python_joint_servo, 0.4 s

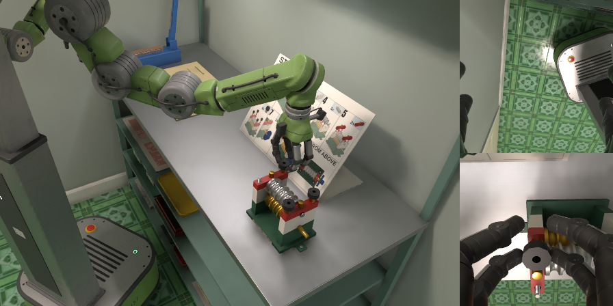R joints 76 26 42 48 114 155 159, 213 -715 159, 0 0 -100, -51 -86 0, 20, tips 19 -18 146, 18 18 146, -18 20 147, -18 -20 147. L joints 10 -39 96 60 72 -162 130, 418 256 161, 0 0 -100, -38 -92 0, 126, tips 18 74 147, 18 -74 147, -18 -74 147, -18 74 147. Torso joints 709. Base. Camera -535 -936 809, 68 36 -63, 48 -88 2
right.servo_j([1.321, 0.452, 0.727, 0.836, 1.988, 2.707, 2.768])
right.gripper.move(0.020)
right.move_thumb(0.019, -0.018, 0.146)
right.move_index(0.018, 0.018, 0.146)
right.move_middle(-0.018, 0.020, 0.147)
right.move_ring(-0.018, -0.020, 0.147)
left.servo_j([0.177, -0.678, 1.678, 1.051, 1.261, -2.824, 2.262])
left.gripper.move(0.126)
left.move_thumb(0.018, 0.074, 0.147)
left.move_index(0.018, -0.074, 0.147)
left.move_middle(-0.018, -0.074, 0.147)
left.move_ring(-0.018, 0.074, 0.147)
torso.move(0.709)
base.move(0.000, 0.000, 0.000)

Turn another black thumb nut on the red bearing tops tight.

right.servo_j([1.320, 0.451, 0.728, 0.836, 1.989, 2.706, 2.767])
right.gripper.move(0.037)
right.move_thumb(0.019, -0.027, 0.146)
right.move_index(0.018, 0.027, 0.146)
right.move_middle(-0.018, 0.020, 0.144)
right.move_ring(-0.018, -0.019, 0.144)
